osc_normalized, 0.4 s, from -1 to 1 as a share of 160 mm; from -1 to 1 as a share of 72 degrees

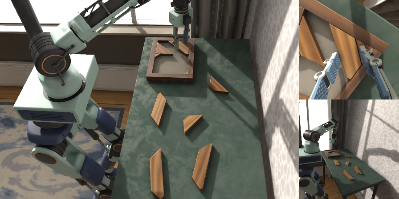R 407 486 56, -1 -1 -100, 71 70 -1, 48. Base. Camera 476 -649 1000, -14 62 -77, 99 12 -8

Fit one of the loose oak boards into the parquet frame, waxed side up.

[-0.003, -0.007, -0.014, 0.041, -0.041, 0.000, 0.17, 0.000, 0.000, 0.000]
